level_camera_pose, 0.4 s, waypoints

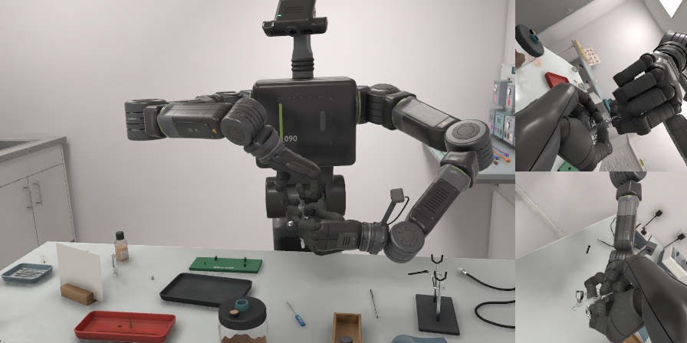R 79 310 929, 4 100 6, 99 -5 12, 2, tips 17 34 106, 18 59 108, 7 43 74, -10 40 66, -21 39 60. L 69 325 939, -70 -21 68, 70 -2 72, 0, tips 18 -36 106, 19 -55 108, 7 -45 62, -11 -43 55, -23 -42 51. Base. Camera 502, -1 24 97, 100 4 0
R520578482504600506599495512002t500500500i500500500m500500500r500500500l500500500 L517581485430479568570498572000t500500500i500500500m500500500r500500500l500500500 B500500500

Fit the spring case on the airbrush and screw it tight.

R520578482505600504600496494001t500498500i501493500 Lt502481489i505520482m500500499l501500499
